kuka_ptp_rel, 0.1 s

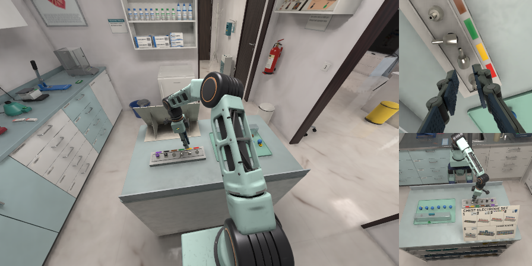R joints 1 51 29 79 -33 69 -42, 564 112 966, -12 -19 -97, 97 -21 -8, 26. Torso joints 430. Base. Camera 2 122 1572, 72 -11 -68, -16 -99 0

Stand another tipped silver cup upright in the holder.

PTP_REL {A1 -3.43, A2 1.83, A3 -1.67, A4 -3.31, A5 -1.23, A6 3.57, A7 2.21}
